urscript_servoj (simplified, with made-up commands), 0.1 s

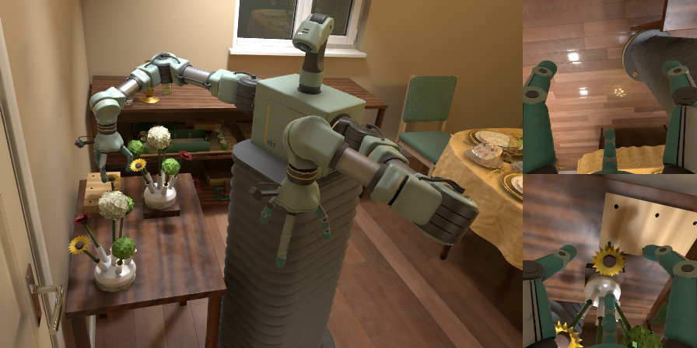R joints 95 79 -110 100 -118 90 -49, 402 -503 176, 0 0 -100, -73 -69 0, 97, tips 0 -57 147, 49 28 147, -49 28 147. L joints 103 61 -78 129 -118 131 -67, 354 280 378, 0 0 -100, 0 -100 0, 142, tips 0 82 147, 71 -41 147, -71 -41 147. Torso joints 442. Base. Camera 930 727 940, -62 -60 -50, -73 67 10
right: servoj([1.6665, 1.3799, -1.9248, 1.7453, -2.0619, 1.5635, -0.8511])
right: rq_move(81)
right: set_thumb([0.000, -0.057, 0.147])
right: set_index([0.049, 0.028, 0.147])
right: set_middle([-0.049, 0.028, 0.147])
left: servoj([1.7971, 1.0729, -1.3599, 2.2454, -2.0536, 2.2850, -1.1738])
left: rq_move(0)
left: set_thumb([0.000, 0.082, 0.147])
left: set_index([0.071, -0.041, 0.147])
left: set_middle([-0.071, -0.041, 0.147])
set_torso([0.442])
set_base([0.000, 0.000, 0.0000])

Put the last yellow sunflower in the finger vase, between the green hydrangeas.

right: servoj([1.6237, 1.3681, -1.9301, 1.7327, -2.0515, 1.5047, -0.8245])
right: rq_move(120)
right: set_thumb([0.000, -0.045, 0.147])
right: set_index([0.039, 0.022, 0.147])
right: set_middle([-0.039, 0.022, 0.147])
set_base([0.000, 0.000, -0.0002])
